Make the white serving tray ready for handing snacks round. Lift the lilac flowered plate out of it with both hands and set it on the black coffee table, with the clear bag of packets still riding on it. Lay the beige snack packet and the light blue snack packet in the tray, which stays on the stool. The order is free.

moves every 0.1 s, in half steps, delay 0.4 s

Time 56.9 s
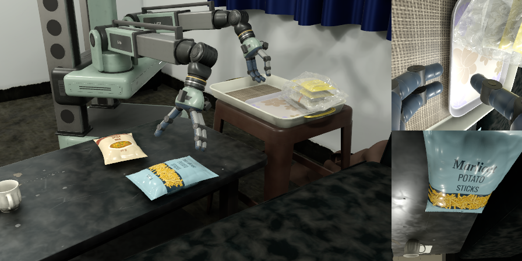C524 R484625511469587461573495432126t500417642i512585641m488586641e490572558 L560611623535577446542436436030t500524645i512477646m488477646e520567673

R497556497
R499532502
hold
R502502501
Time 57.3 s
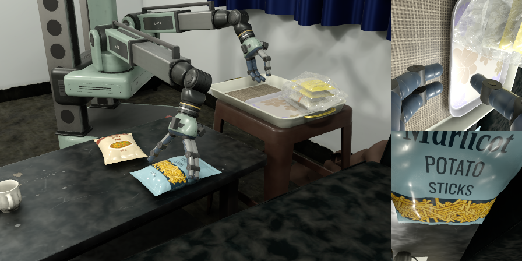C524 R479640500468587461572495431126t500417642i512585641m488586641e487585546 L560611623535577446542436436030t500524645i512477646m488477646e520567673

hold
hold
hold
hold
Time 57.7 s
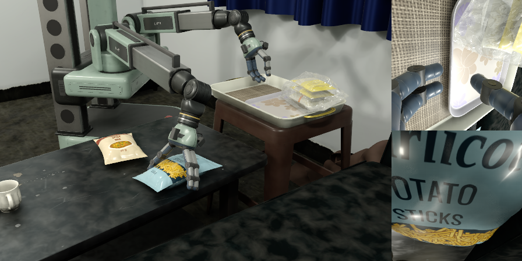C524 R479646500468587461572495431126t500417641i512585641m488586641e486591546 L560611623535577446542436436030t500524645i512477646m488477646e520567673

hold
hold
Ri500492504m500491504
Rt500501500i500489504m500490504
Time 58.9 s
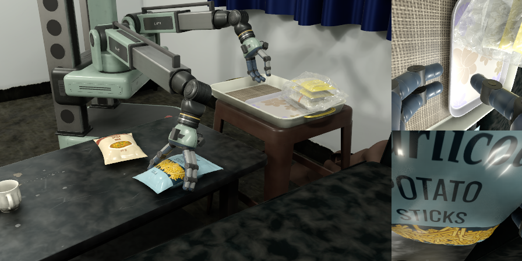C524 R479646500468587461572495431126t500416640i512569647m488570647e486591545 L560611623535577446542436436030t500524645i512477646m488477646e520567673

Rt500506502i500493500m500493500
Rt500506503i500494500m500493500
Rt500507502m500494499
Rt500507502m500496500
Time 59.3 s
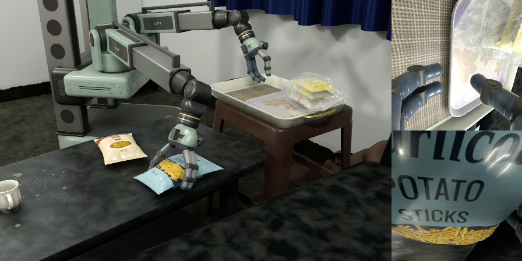C524 R479646500468587461572495431125t500420642i512561647m488563647e486591546 L560611623535577446542436436030t500524645i512477646m488477646e520567673

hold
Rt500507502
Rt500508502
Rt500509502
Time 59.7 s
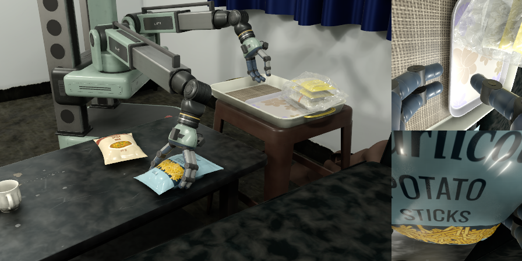C524 R479646500468587461572496431114t500425644i512555647m488555647e486591546 L560611623535577446542436436030t500524645i512477646m488477646e520567673

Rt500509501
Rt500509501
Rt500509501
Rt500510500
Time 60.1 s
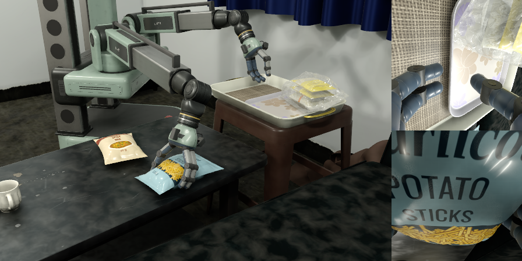C524 R479646500468587461572496431108t500430645i512555647m488555647e486591546 L560611623535577446542436436030t500524645i512477646m488477646e520567673

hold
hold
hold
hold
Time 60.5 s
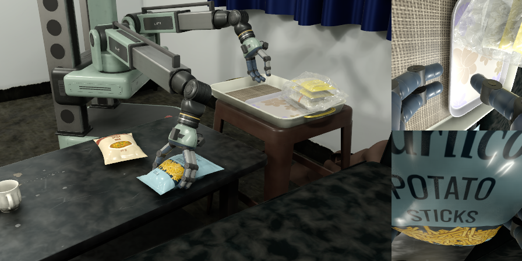C524 R479646500468587461572496431101t500437645i512555647m488555647e486591546 L560611623535577446542436436030t500524645i512477646m488477646e520567673

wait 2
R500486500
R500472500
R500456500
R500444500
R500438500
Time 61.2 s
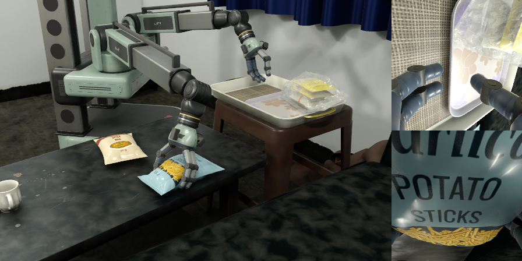C524 R479646500468587461572495431096t500441645i512555647m488555647e486591546 L560611623535577446542436436030t500524645i512477646m488477646e520567673

R499438502
R499456502
hold
hold
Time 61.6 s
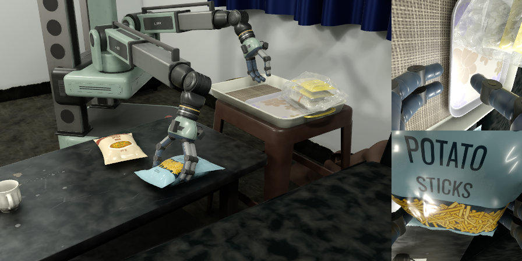C524 R479639500469587461572495431095t500443645i512555647m488555647e486586546 L560611623535577446542436436030t500524645i512477646m488477646e520567673

hold
hold
hold
hold
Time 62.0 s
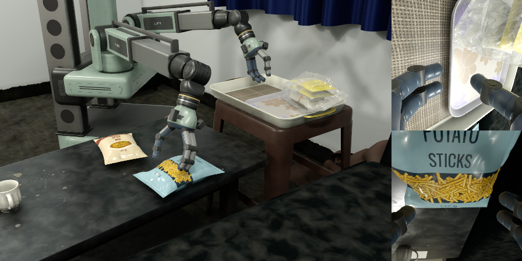C524 R479632500469587461572495431093t500444645i512555647m488554647e486580546 L560611623535577446542436436030t500524645i512477646m488477646e520567673

Rt500495501i500508500m500508500
Rt500499502
Rt500499502i500511499m500511499
Rt500498501i500510498m500510498
Rt500496500i500510498m500510498
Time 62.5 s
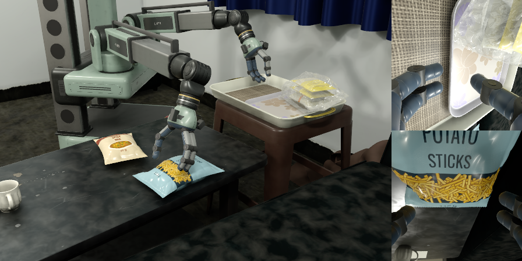C524 R479632500469587461572495431093t500444645i512555647m488554647e486580546 L560611623535577446542436436030t500524645i512477646m488477646e520567673

Rt500495500i500508498m500508498
Rt500495500i500507499m500507499
Rt500495500i500506499m500506499
Rt500493499i500506499m500505499
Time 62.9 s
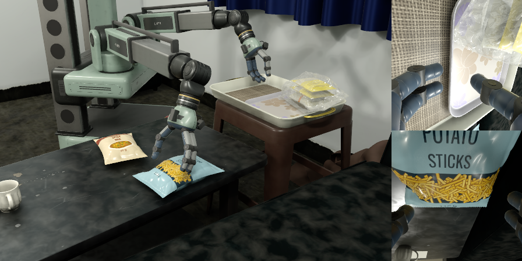C524 R479632500469587461572495431107t500441647i512566646m488565646e486580546 L560611623535577446542436436030t500524645i512477646m488477646e520567673

Rt500492498i500506498m500506498
Rt500491497i500507497m500506498
Rt500491497i500506497m500506498
Rt500491497m500505498
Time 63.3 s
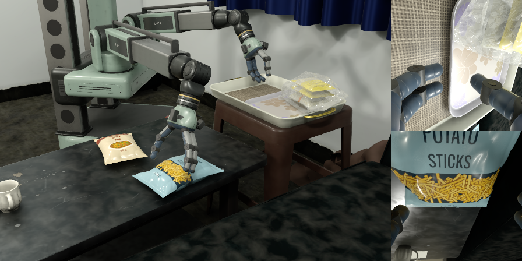C524 R479632500469587461572495431123t500435647i512576645m488575645e486580546 L560611623535577446542436436030t500524645i512477646m488477646e520567673

R501498503t500492497
R506504508503504499500m500502499
R513514519503508497500i500501500
R519526527506512494500
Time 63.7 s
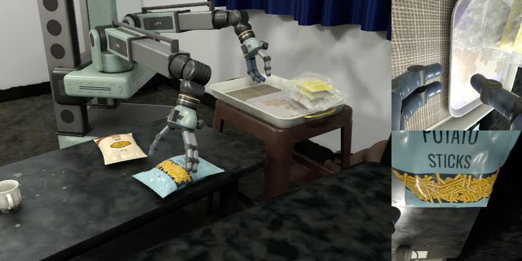C524 R479632500469587461572495431126t500425644i512583642m488582642e486580546 L560611623535577446542436436030t500524645i512477646m488477646e520567673

R522536532507514492500
R518546529506512494500
R512552521504508495500
R507548511
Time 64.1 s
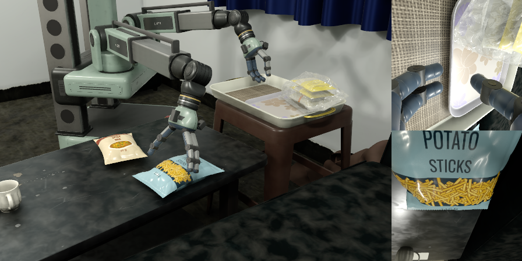C524 R480633501468587463571495429126t500417641i512585641m488585641e487580546 L560611623535577446542436436030t500524645i512477646m488477646e520567673

R503538503
R502524501
hold
R499500502
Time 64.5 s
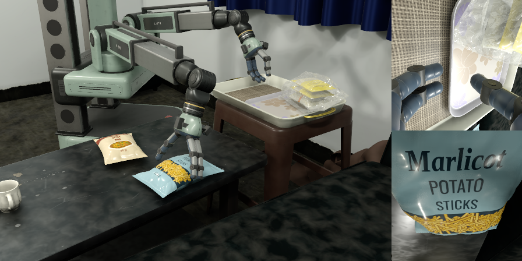C524 R483641506469590468565495424126t500417641i512586641m488585641e489586547 L560611623535577446542436436030t500524645i512477646m488477646e520567673

hold
hold
Rt500502501i500495503m500494503
Rt500501500i500491504m500490504
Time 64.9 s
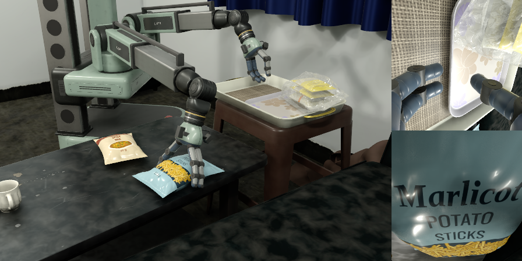C524 R484647506470590468565495424126t500417641i512586641m488585641e489591547 L560611623535577446542436436030t500524645i512477646m488477646e520567673

Rt500501500i500488505m500487505
Rt500501500m500489504
Rt500502501i500491503m500490503
Rt500502501i500492502m500491502
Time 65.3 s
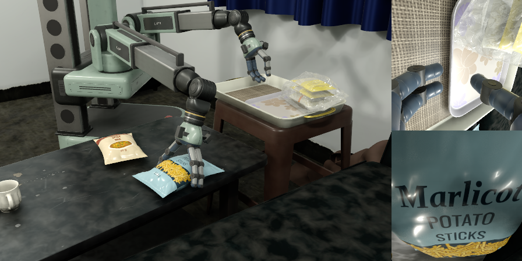C524 R484647506470590468565495424126t500418642i512584642m488583642e489591548 L560611623535577446542436436030t500524645i512477646m488477646e520567673

Rt500503501i500493501m500493501
Rt500503501i500493501m500493501
Rt500505502i500493501m500493501
Rt500506502i500493501m500493500
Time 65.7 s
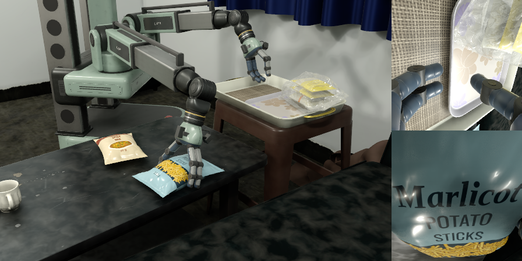C524 R484647506470590468565495424126t500420642i512572646m488569647e489591548 L560611623535577446542436436030t500524645i512477646m488477646e520567673

Rt500506502i500493501m500494500
Rt500505501i500492500m500494499
Rt500504501i500492501m500494500
Rt500504500i500491500m500494499
